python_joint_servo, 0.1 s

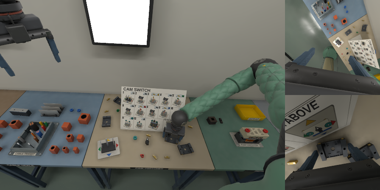R joints 64 75 -109 133 -129 64 -53, 417 -357 900, 0 0 -100, -85 -53 0, 96. L joints 111 36 -90 102 -71 98 -113, 735 90 1467, 0 0 -100, 0 -100 0, 110. Torso joints 886. Base. Camera 274 112 1681, 49 -54 -69, -70 -71 5
right.servo_j([1.111, 1.307, -1.906, 2.328, -2.252, 1.125, -0.922])
right.gripper.move(0.096)
left.servo_j([1.938, 0.635, -1.579, 1.783, -1.241, 1.709, -1.971])
left.gripper.move(0.110)
torso.move(0.886)
base.move(0.000, 0.000, 0.000)

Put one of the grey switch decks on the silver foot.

right.servo_j([1.112, 1.308, -1.906, 2.329, -2.250, 1.125, -0.923])
right.gripper.move(0.078)
